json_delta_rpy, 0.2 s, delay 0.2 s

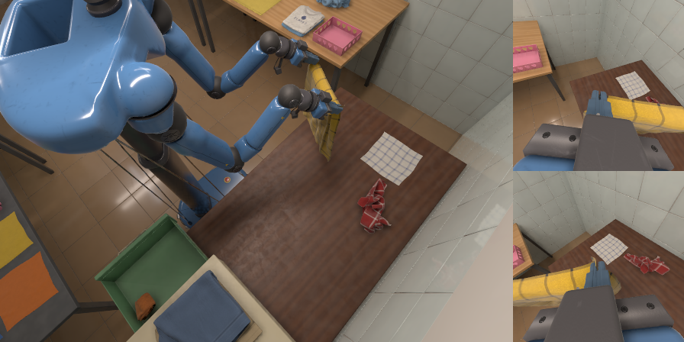R 624 -130 442, 82 -1 -57, -1 -100 0, 2. L 623 129 441, 82 0 -58, 0 -100 0, 2. Base. Camera 264 -668 1232, 2 43 -90, 97 -23 -8

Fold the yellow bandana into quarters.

{"right": {"grip": 0.03}, "left": {"grip": 0.06}, "base": {"forward": -5.1, "left": -6.9, "turn_left": 4.5}}
